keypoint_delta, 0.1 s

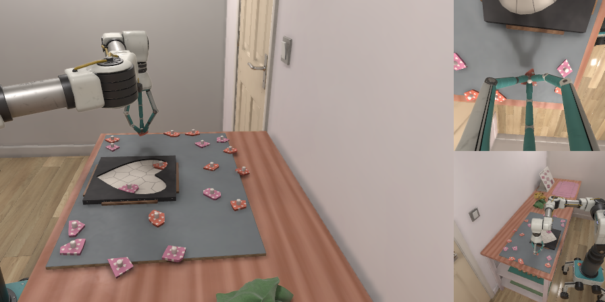R -281 464 1170, 0 100 0, -96 0 29, 7, tips 0 -9 199, 9 5 199, -8 5 199. Base. Camera 535, 2 42 91, 100 -4 0

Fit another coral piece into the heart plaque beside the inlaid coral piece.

R526500446493500511505500485t500510496i487493494m513492494 B500500500
